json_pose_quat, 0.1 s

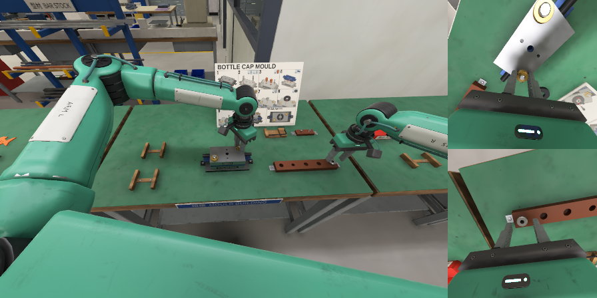R 563 -370 56, 1 -1 -100, -22 98 -1, 46. L 537 19 81, 0 0 -100, 73 68 0, 24. Camera 132 12 541, 63 11 -77, 17 -98 0
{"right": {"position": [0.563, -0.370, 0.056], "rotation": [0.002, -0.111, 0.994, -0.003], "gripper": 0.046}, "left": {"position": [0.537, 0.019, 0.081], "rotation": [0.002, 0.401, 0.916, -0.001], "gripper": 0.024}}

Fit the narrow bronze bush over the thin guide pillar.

{"right": {"position": [0.563, -0.370, 0.055]}, "left": {"position": [0.538, 0.019, 0.081], "rotation": [0.002, 0.402, 0.916, -0.001], "gripper": 0.000}}
